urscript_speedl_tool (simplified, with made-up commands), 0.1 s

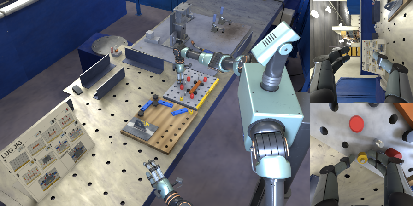R 129 1256 1614, -1 100 -2, 14 -2 -99, 30, tips 0 -25 145, 12 23 146, -12 23 146. L -57 1027 726, -57 -2 82, -5 100 -1, 55, tips 0 37 145, 12 -35 146, -12 -35 146. Base. Camera 1283, -2 67 74, 100 3 0

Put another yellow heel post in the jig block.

right: speedl(in_tool([0.000, 0.000, 0.000, 0.00, 0.00, 0.00]), a=5)
right: rq_move(187)
right: set_thumb([0.000, 0.000, 0.000])
right: set_index([0.000, 0.000, 0.000])
right: set_middle([0.000, 0.000, 0.000])
left: speedl(in_tool([0.000, 0.000, 0.000, 0.00, 0.00, 0.00]), a=5)
left: rq_move(143)
left: set_thumb([0.000, 0.000, 0.000])
left: set_index([0.000, 0.000, 0.000])
left: set_middle([0.000, 0.000, 0.000])
set_base([0.000, 0.000, 0.00])
